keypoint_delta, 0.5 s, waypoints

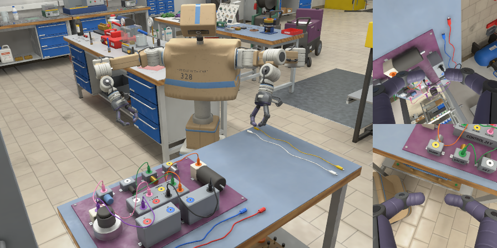R -297 721 1490, 51 76 -40, -60 -3 -80, 27, tips 0 -22 130, 0 21 130. L 265 641 1253, -29 82 -50, 33 -40 -85, 26, tips 0 22 130, 0 -21 131. Base. Camera 906, -2 44 90, 100 4 0

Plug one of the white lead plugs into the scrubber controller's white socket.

R487495527510496509507498501t500500500i500501500 L588561494550518513518499486t500500500i500500501 B500500500
